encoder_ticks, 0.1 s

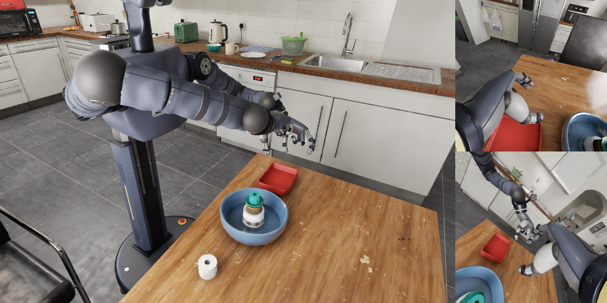R joints 117 22 -125 94 6 31 88, 498 75 291, 3 39 -92, -12 92 38, 73, tips 15 3 125, 23 91 126, 6 91 125, -10 40 66, -21 39 60. L joints 6 56 -14 128 31 -57 92, 521 247 180, 37 -60 -71, -85 -53 0, 68, tips 15 -5 124, 24 -89 126, 6 -88 125, -10 -40 66, -21 -39 60. Torso joints 679. Base. Camera 801 -591 689, -49 70 -52, 82 58 0
3377,2293,622,3113,2118,2401,3053,73,15,3,125,23,91,126,6,91,125,-10,40,66,-21,39,60,2121,2681,1891,3501,2402,1397,3092,68,15,-5,124,24,-89,126,6,-88,125,-10,-40,66,-21,-39,60,679,0,0,2048

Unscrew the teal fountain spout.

3394,2248,531,3113,2078,2400,3083,74,15,2,124,24,91,126,6,91,125,-11,40,66,-21,39,59,2121,2681,1892,3501,2403,1398,3092,68,15,-5,124,24,-89,126,7,-88,125,-10,-40,67,-21,-39,59,679,0,0,2048
